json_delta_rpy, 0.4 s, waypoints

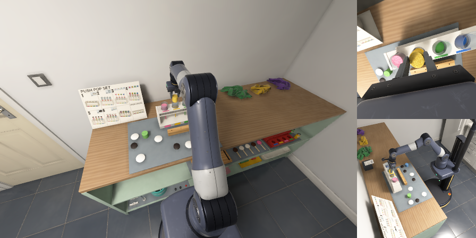R 701 -46 251, 27 1 -96, 1 -100 0, 38. Base. Head -17 46. Camera 19 130 743, 67 -20 -72, -28 -96 0

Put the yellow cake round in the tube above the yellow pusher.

{"arm": {"position": {"x": 0.0, "y": 0.0, "z": -22.0}, "rotation": {"roll": 0.1, "pitch": -0.2, "yaw": 0.0}, "grip": 0.34}, "base": {"forward": 0.0, "left": -0.1, "turn_left": 0.0}}
